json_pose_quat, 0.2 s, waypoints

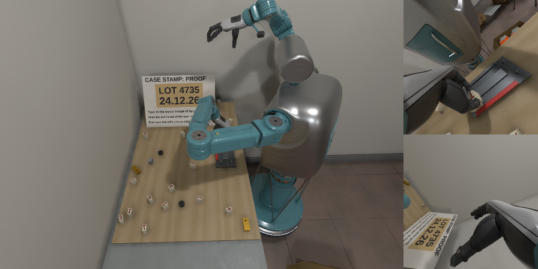R 444 66 523, 44 -12 -89, 76 58 30, 96, tips 15 -12 123, 21 106 124, 4 106 125. L 349 202 92, 14 11 -98, 79 59 18, 9, tips 15 -31 124, 15 -66 125, 6 -44 66. Base. Camera -32 900 925, 41 -57 -72, -82 -57 -1
{"right": {"position": [0.444, 0.066, 0.523], "rotation": [0.228, 0.458, 0.858, 0.051], "gripper": 0.096, "thumb": [0.015, -0.012, 0.123], "index": [0.021, 0.106, 0.124], "middle": [0.004, 0.106, 0.125]}, "left": {"position": [0.349, 0.202, 0.092], "rotation": [0.038, 0.447, 0.890, 0.080], "gripper": 0.009, "thumb": [0.015, -0.031, 0.124], "index": [0.015, -0.066, 0.125], "middle": [0.006, -0.044, 0.066]}, "base": [0.000, 0.000, 0.000]}

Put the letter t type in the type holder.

{"left": {"position": [0.348, 0.201, 0.086], "rotation": [0.039, 0.451, 0.888, 0.079], "gripper": 0.000, "thumb": [0.015, -0.037, 0.122], "index": [0.015, -0.060, 0.124]}}
